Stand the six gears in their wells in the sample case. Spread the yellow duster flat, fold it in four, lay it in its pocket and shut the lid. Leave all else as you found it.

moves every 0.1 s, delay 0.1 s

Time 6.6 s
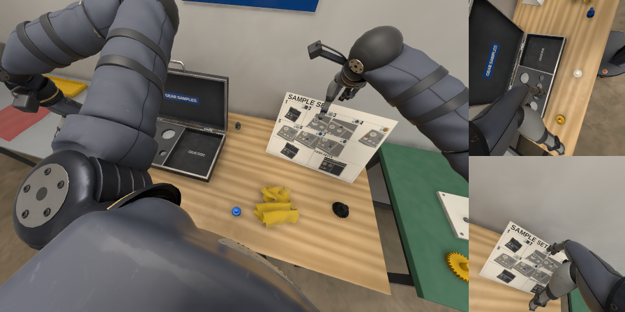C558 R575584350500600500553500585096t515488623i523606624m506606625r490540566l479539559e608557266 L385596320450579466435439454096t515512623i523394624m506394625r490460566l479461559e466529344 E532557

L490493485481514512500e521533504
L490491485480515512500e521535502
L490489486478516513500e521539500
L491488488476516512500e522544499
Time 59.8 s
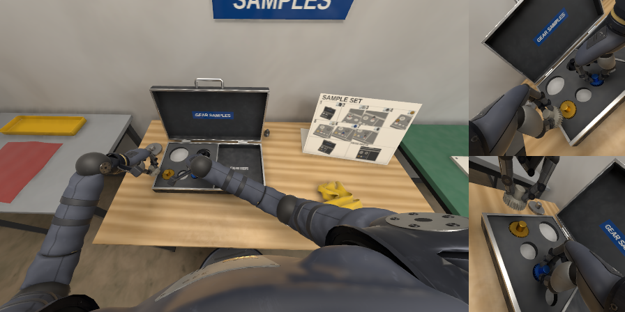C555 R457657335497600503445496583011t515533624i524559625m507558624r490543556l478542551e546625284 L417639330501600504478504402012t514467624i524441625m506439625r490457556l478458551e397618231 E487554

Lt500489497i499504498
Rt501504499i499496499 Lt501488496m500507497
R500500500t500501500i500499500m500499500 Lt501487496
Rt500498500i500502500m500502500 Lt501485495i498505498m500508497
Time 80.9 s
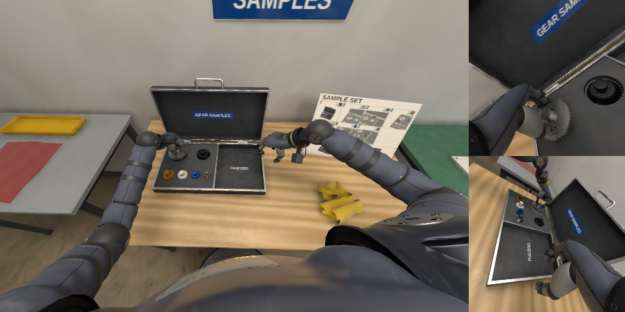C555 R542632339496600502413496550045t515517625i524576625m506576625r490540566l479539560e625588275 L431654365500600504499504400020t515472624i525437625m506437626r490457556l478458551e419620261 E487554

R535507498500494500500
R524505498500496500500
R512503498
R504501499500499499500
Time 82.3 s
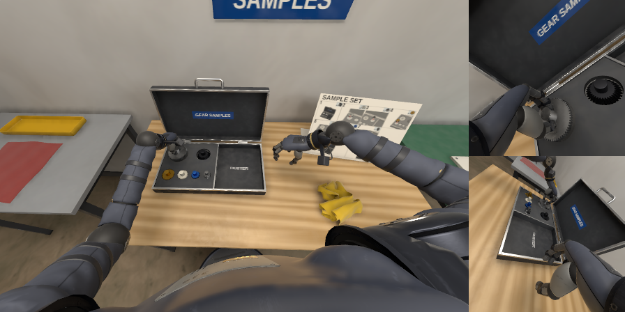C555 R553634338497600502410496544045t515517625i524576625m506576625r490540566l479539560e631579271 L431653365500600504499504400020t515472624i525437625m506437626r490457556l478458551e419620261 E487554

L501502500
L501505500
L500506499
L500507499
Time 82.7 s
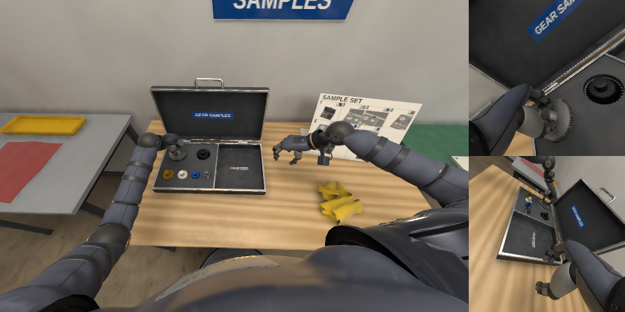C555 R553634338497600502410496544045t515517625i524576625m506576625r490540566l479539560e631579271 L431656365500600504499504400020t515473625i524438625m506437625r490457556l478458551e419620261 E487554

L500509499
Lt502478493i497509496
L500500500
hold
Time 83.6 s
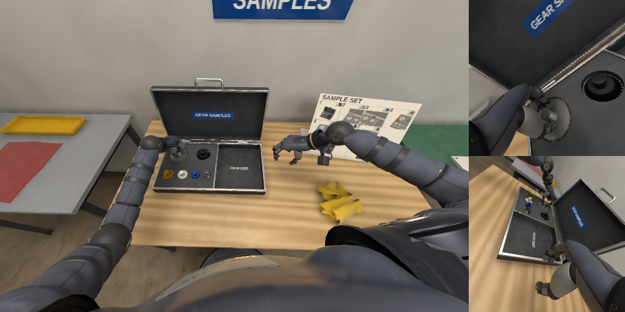C555 R553634338497600502410496544045t515517625i524576625m506576625r490540566l479539560e631579271 L431659366500600504499504400022t515474625i524437625m506436626r490457556l478458551e420620261 E487554

Lt500503500i499497500m500497500
L500501499t500503500i500496500m500496500
Lt500509500i500489501m500488500r500502503l501502502
Lt500507500m500490500r500501503l501502505
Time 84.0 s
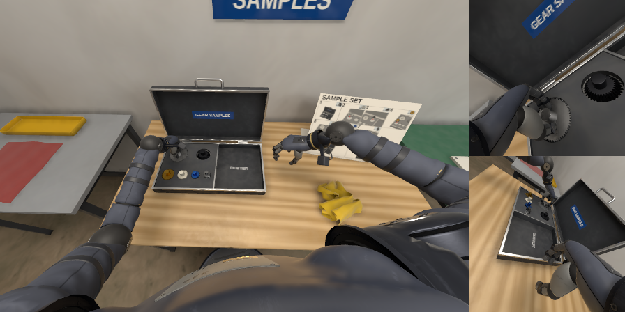C555 R553634338497600502410496544045t515517625i524576625m506576625r490540566l479539560e631579271 L431659365500600504499504400033t515478625i523431625m506430626r490457557l478459551e420620261 E487554

R500500500 Lt500506500i500493500r500502506l501502505
Lr500501504l500501502
Ll500500502
Lr500500502l500500502
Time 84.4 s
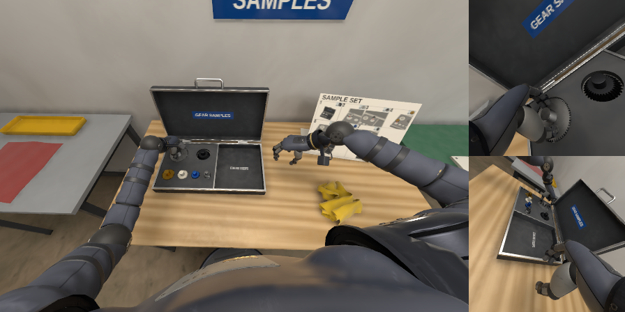C555 R553634338497600502410496544045t515517625i524576625m506576625r490540566l479539560e630579271 L431659365500600504499504400044t515483625i523424625m506424626r490459562l479461557e420620261 E487554

Lt500501499r500500502
Lr500500502l500500502
Lr500500502
Lt500499500l500500502
L500498500r500500502
L500488499
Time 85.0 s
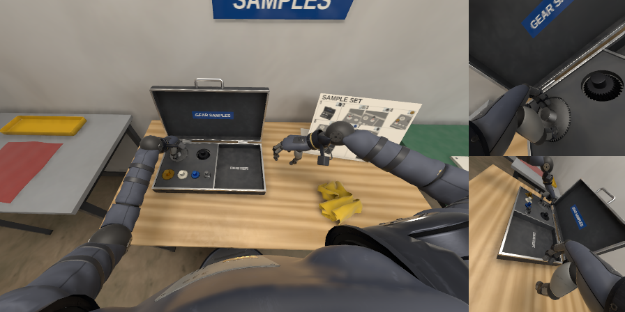C555 R553634338497600502410496544045t515517625i524576625m506576625r490540566l479539560e631579271 L431659365500600504499504400045t515484624i523424625m506424626r490459565l478461559e420620261 E487554

L501476497
L502468489500502500500
L504466478500505500500
L507471466500507500500
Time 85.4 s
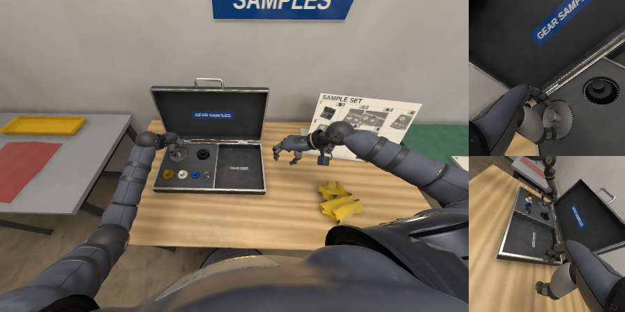C555 R553634338497600502410496544045t515517625i524576625m506576625r490540566l479539560e630579271 L431650363500600504498504400044t515483624i523424625m506424626r490459566l478461560e418620260 E487554

L509479457499509500500
L510486453499510500500
L510489455499509499500
L508492464499507499500
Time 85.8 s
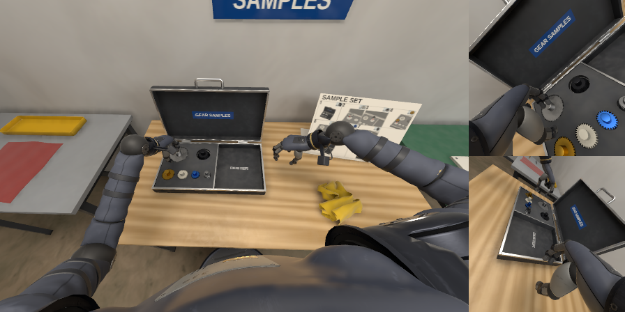C555 R553634338497600502410496544045t515517625i524576625m506576625r490540566l479539560e631579271 L436639344500600504484504401044t515483624i523424625m506424626r490459566l478461560e410623245 E487554

L506495475499505500500
L503498487499503500500
L501499496
hold
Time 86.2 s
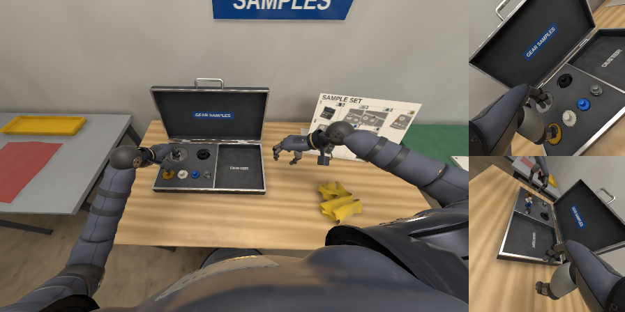C555 R553634338497600502410496544045t515517625i524576625m506576625r490540566l479539560e630579271 L438637334501600504478504403044t515483624i523424625m506424626r490459566l478461560e408623241 E487554

hold
hold
hold
hold
L499501501
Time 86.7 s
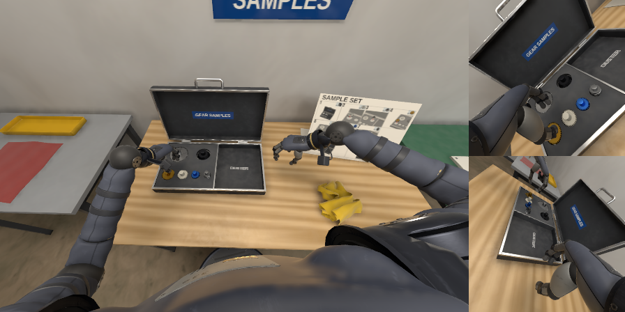C555 R553634338497600502410496544045t515517625i524576625m506576625r490540566l479539560e631579271 L438637334501600503478504403044t515483624i523424625m506424626r490459566l478461560e408623241 E487554

hold
hold
hold
L501500500 B500500503
B500500511
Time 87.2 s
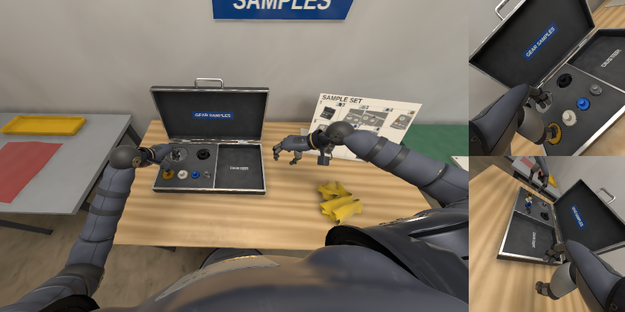C555 R553634338497600502410496544045t515517625i524576625m506576625r490540566l479539560e631579271 L438638335501600503478504403044t515483624i523424625m506424626r490459566l478461560e408623241 E487554

B500500522
L498500500 B500500532
B500500542
B500500551
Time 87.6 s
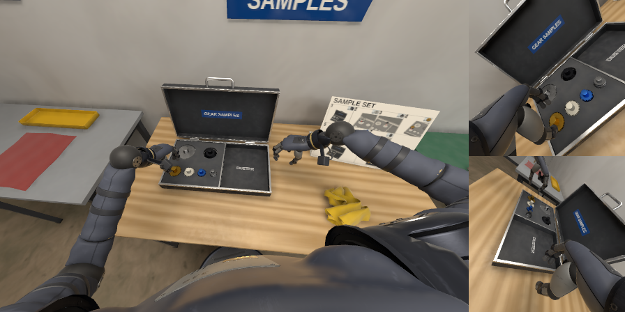C555 R553634338497600502410496544045t515517625i524576625m506576625r490540566l479539560e631579269 L438638335501600503478503403044t515483624i523424625m506424626r490459566l478461560e408623242 E487554

R499500500 L499500499 B500500559
B500500566
R499500500 B500500571
B500500575
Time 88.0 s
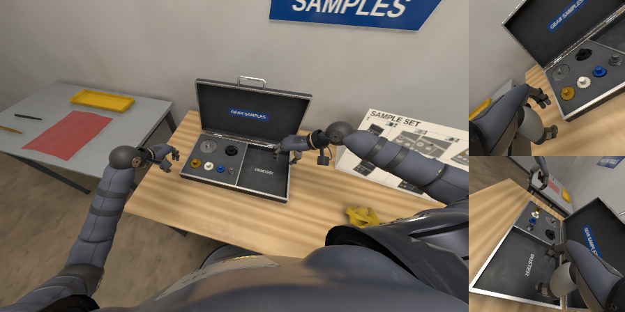C555 R553634338497600502410496544045t515517625i524576625m506576625r490540566l479539560e632579268 L437638334501600503478503403044t515483624i523424625m506424626r490459566l478461560e409623243 E487554

B500500577
B500500578
B500500578
B500500575
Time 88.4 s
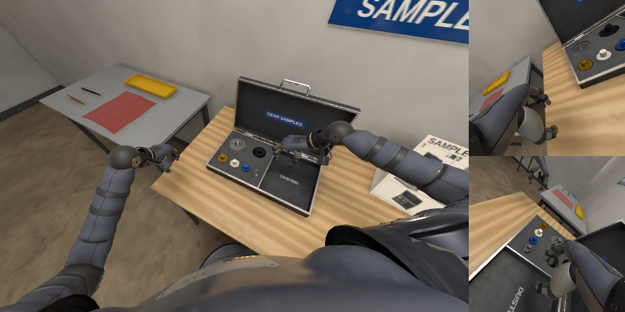C555 R553634338497600502410496544045t515517625i524576625m506576625r490540566l479539560e632579268 L438638334501600503478504403044t515483624i523424625m506424626r490459566l478461560e409623243 E487554

B500500571
B500500565
B500500559
B500500551
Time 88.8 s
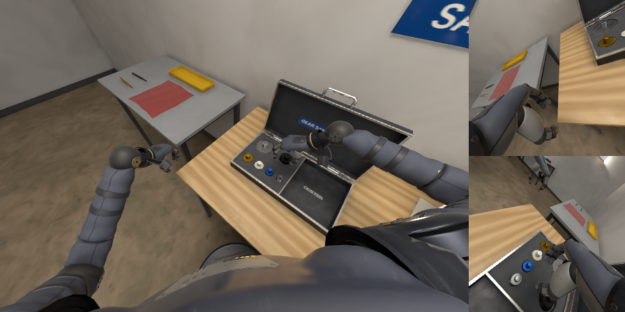C555 R553634338497600502410496544045t515517625i524576625m506576625r490540566l479539560e630579271 L438638334501600503478504403044t515483624i523424625m506424626r490459566l478461560e408623241 E487554

B500500541
L501499500 B500500531
R501500499 B500500521
B500500510
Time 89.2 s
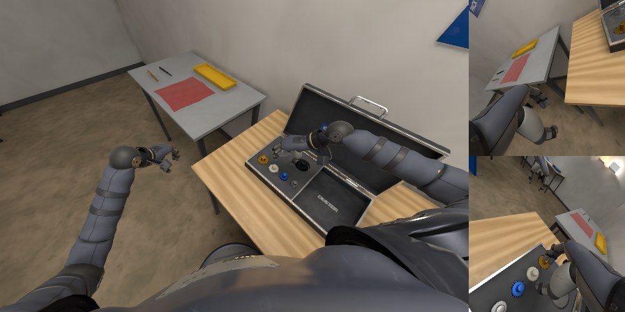C555 R553634338497600502410496544045t515517625i524576625m506576625r490540566l479539560e631579271 L438638334501600503478504403044t515483624i523424625m506424626r490459566l478461560e408623241 E487554

R502499499 L501500501 B497500502
B488500499
R501500499 L501499499 B477500499
B466500499
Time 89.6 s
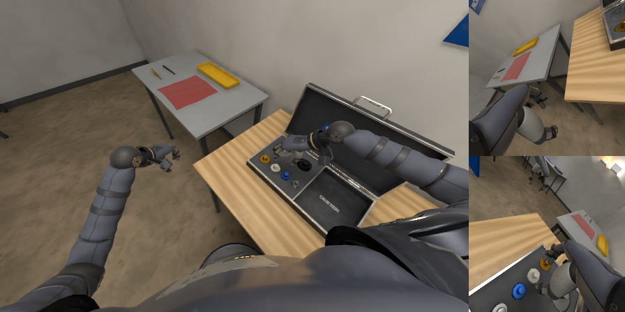C555 R553635338497600501410497544045t515517625i524576625m506576625r490540566l479539560e631579269 L438638334501600503478503403044t515483624i523424625m506424626r490459566l478461560e409623239 E487554

B457500499
R500498497 L500498497501500500500 B449500499
B443500500
L500500499 B438500500
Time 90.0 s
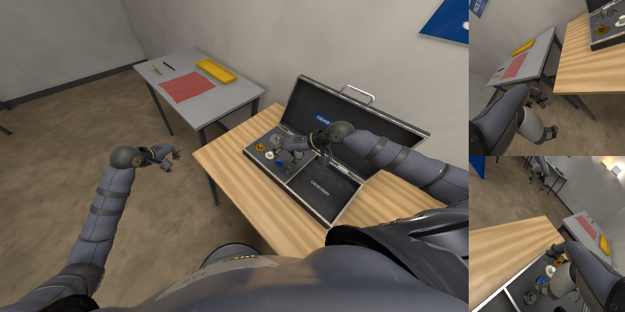C555 R553634338497600502410496544045t515517625i524576625m506576625r490540566l479539560e631579271 L438638335501600504478504403044t515483624i523424625m506424626r490459566l478461560e408623241 E487554

B435500500
B434500500
B435500500
B438500500
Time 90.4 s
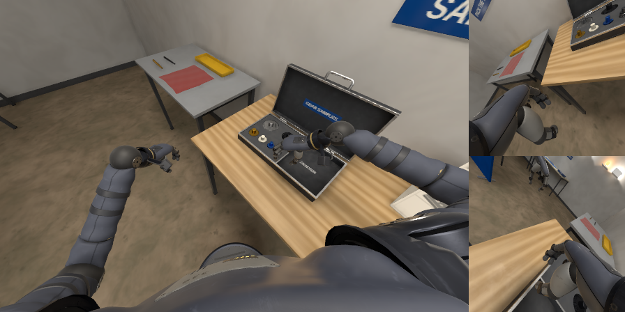C555 R553634338497600502410496544045t515517625i524576625m506576625r490540566l479539560e630579275 L438638335501600504478504403044t515483624i523424625m506424626r490459566l478461560e407623245 E487554

B443500500
B450500500
B458500500
B467500500
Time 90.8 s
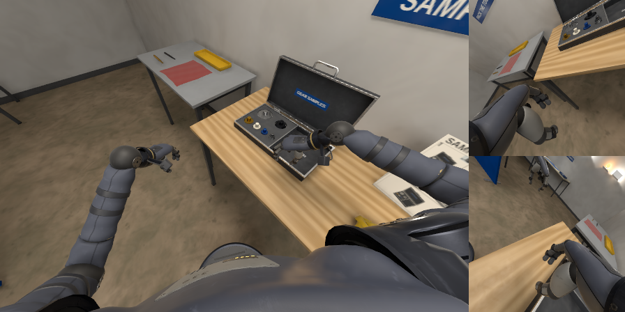C555 R553634339497600502410496544045t515517625i524576625m506576625r490540566l479539560e630579274 L438637335501600504478504403044t515483624i523424625m506424626r490459566l478461560e408623244 E487554

B478500500
B489500500
B497500497
B500500491
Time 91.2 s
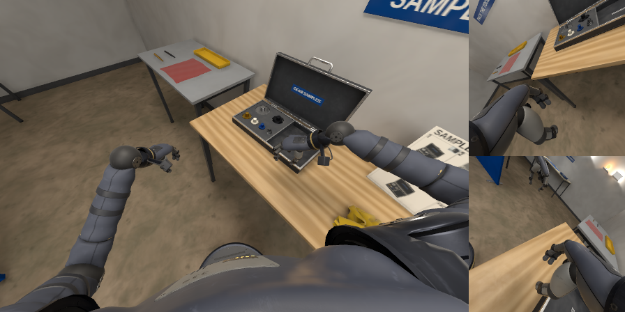C555 R553634338497600502410496544045t515517625i524576625m506576625r490540566l479539560e631579272 L438637335501600504478504403044t515483624i523424625m506424626r490459566l478461560e408623241 E487554

B501500482
B501500472
R502499498 L502499499 B500500463
L502499500 B500500455
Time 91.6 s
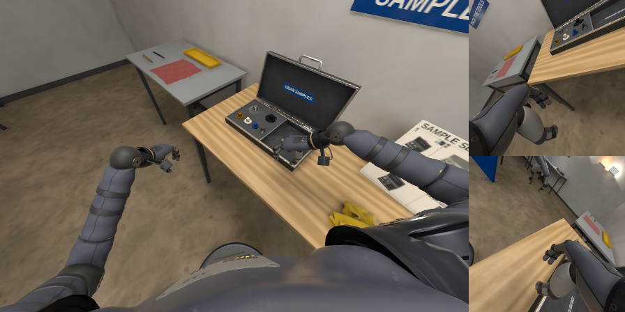C555 R553634338497600502410496544045t515517625i524576625m506576625r490540566l479539560e630579273 L438638335501600504478504403044t515483624i523424625m506424626r490459566l478461560e408623239 E487554

B500500448
B500500442
B500500436
R501500499 L501500500 B500500430
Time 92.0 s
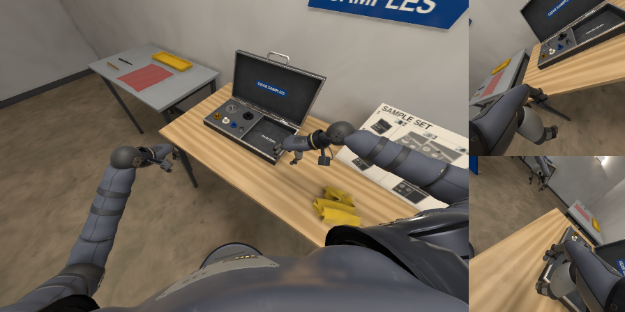C555 R553634338497600502410496544045t515517625i524576625m506576625r490540566l479539560e631578271 L438638335501600504478504403044t515483624i523424625m506424626r490459566l478461560e409623241 E487554

B500500426
B500500423
R500500500500501500500 B500500421
B500500419
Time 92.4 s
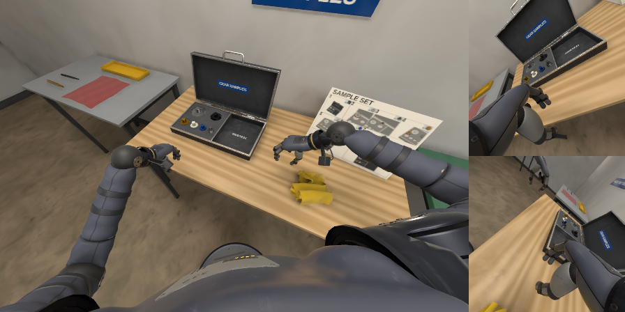C555 R553634338497600502410496544045t515517625i524576625m506576625r490540566l479539560e631578271 L438638335501600504478504403044t515483624i523424625m506424626r490459566l478461560e409623241 E487554

R500500499500500500500 B500500419
B500500421
B500500423
B500500426
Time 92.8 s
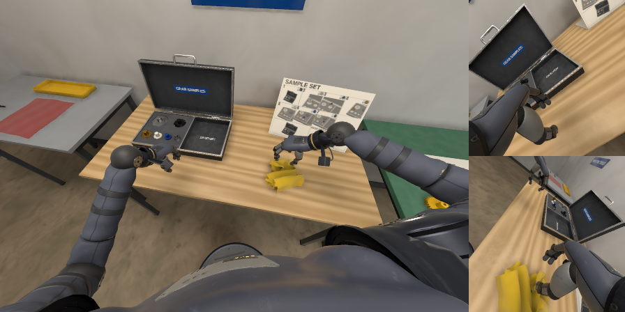C555 R553634338496600502410496544045t515517625i524576625m506576625r490540566l479539560e629578275 L438638335501600504478504403044t515483624i523424625m506424626r490459566l478461560e408623238 E487554

B500500430
B500500436
B500500442
R499499500 B500500448
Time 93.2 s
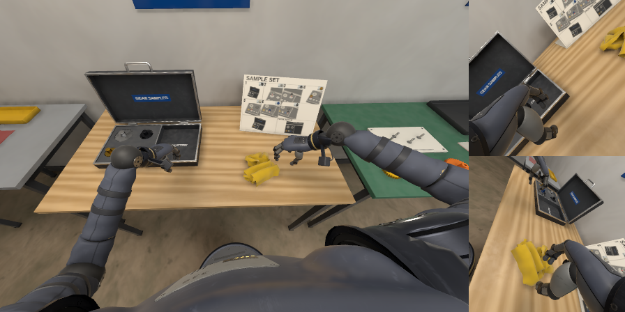C555 R553634338496600502410496544045t515517625i524576625m506576625r490540566l479539560e630578274 L438638335501600504478504403044t515483624i523424625m506424626r490459566l478461560e408623239 E487554

B500500456
L499500499 B500500464
R499500500 B500500473
B500500482
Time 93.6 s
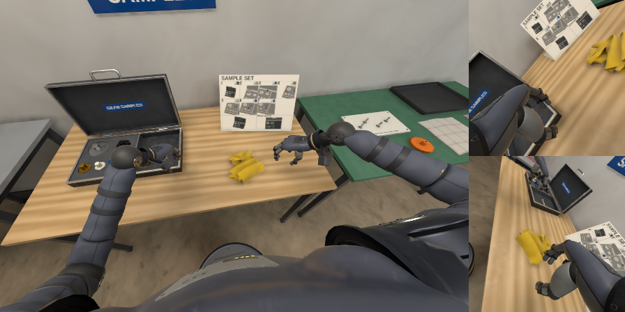C555 R553634338496600502410496544045t515517625i524576625m506576625r490540566l479539560e630578272 L438638335501600504478504403044t515483624i523424625m506424626r490459566l478461560e408623240 E487554

L499500500 B500500491
R499500501 L498500500
hold
R499500500
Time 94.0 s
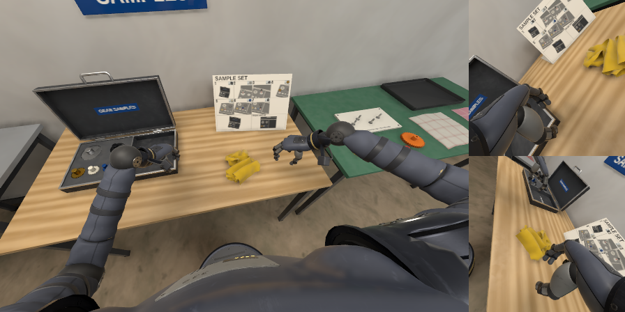C555 R553634338497600502410496544045t515517625i524576625m506576625r490540566l479539560e631579271 L438638335501600504478504403044t515483624i523424625m506424626r490459566l478461560e408623241 E487554

hold
hold
L502500500i500501500m500502499
L511501500500503500500t500497500r500501499l501500499
L523502500500505500500t501489499i500505499m500506498r500500498l501500498
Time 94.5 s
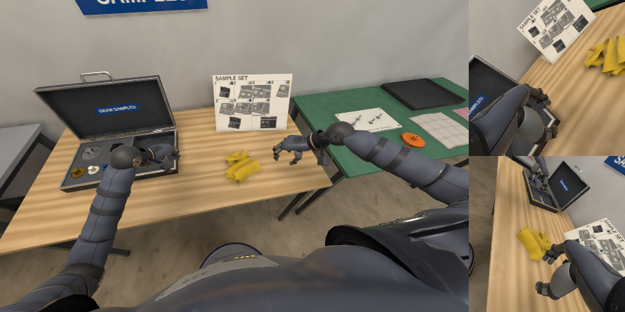C555 R553634338497600502410496544045t515517625i524576625m506576625r490540566l479539560e631579271 L439638335501600504477504403043t515483624i523424625m506425625r490459566l478461560e409623241 E487554

L536503501499508500500t500496500i500502500m500502500r500501500l501500500
L546504501499510500500t501490498i500506499m500505499r500500498l500500499
L551505501500511501500t499505501i500498501m500497501r500500501l500500501
L552505501500511501500
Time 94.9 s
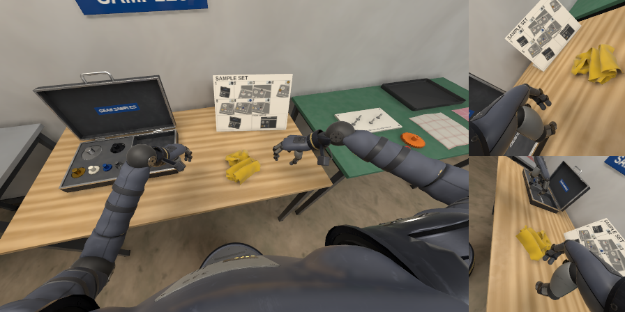C555 R553634338497600502410496544045t515517625i524576625m506576625r490540566l479539560e631579271 L456639335501600503465503406029t516473623i523429625m506429624r490460565l479461559e416625247 E487554

L551505500499511500500
L551505500499512500500t500503500
L552504501500512500500e513494523
L552504501500511500500e502486529
